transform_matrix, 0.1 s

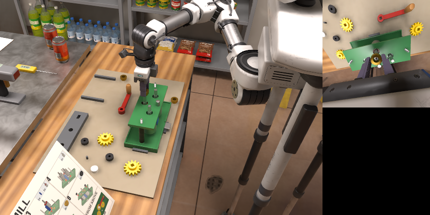R 606 -24 196, 1 1 -100, 0 -100 -1, 30. Base. Camera 372 836 938, 14 -72 -68, -98 -22 3
matrix: 1.000 -0.004 0.006 0.606 -0.004 -1.000 0.006 -0.024 0.006 -0.006 -1.000 0.196; gripper: 0.030
base: 0.000 0.000 0.000

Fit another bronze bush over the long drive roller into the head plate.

matrix: 1.000 -0.004 0.006 0.606 -0.004 -1.000 0.006 -0.024 0.006 -0.006 -1.000 0.190; gripper: 0.000
